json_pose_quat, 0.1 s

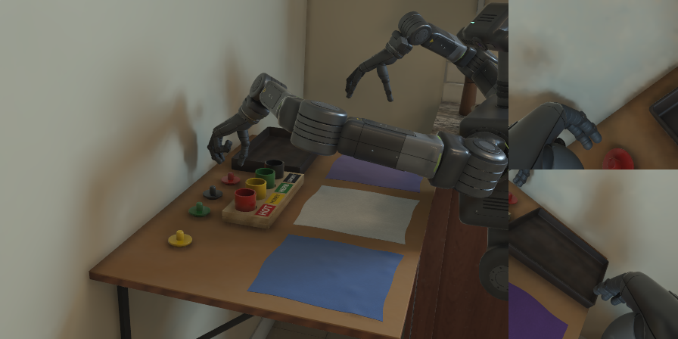R 454 -196 1083, 0 0 -100, 97 22 0, 96, tips 15 -12 123, 21 106 124, 4 106 125, -13 107 122, -28 104 102. L 662 204 967, 0 0 -100, -98 -22 0, 39, tips 15 -20 124, 24 -73 125, 7 -74 125, -10 -40 66, -21 -39 60. Base. Camera -210 1457 1531, 50 -79 -36, -84 -54 1
{"right": {"position": [0.454, -0.196, 1.083], "rotation": [0.001, -0.624, -0.782, -0.001], "gripper": 0.096, "thumb": [0.015, -0.012, 0.123], "index": [0.021, 0.106, 0.124], "middle": [0.004, 0.106, 0.125], "ring": [-0.013, 0.107, 0.122], "little": [-0.028, 0.104, 0.102]}, "left": {"position": [0.662, 0.204, 0.967], "rotation": [0.000, 0.781, -0.624, 0.003], "gripper": 0.039, "thumb": [0.015, -0.020, 0.124], "index": [0.024, -0.073, 0.125], "middle": [0.007, -0.074, 0.125], "ring": [-0.010, -0.040, 0.066], "little": [-0.021, -0.039, 0.060]}, "base": [0.000, 0.000, 0.000]}

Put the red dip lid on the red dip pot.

{"right": {"rotation": [0.000, -0.623, -0.782, 0.000]}, "left": {"position": [0.663, 0.202, 0.964], "rotation": [0.000, 0.768, -0.641, 0.002], "middle": [0.007, -0.073, 0.125], "little": [-0.021, -0.039, 0.059]}}
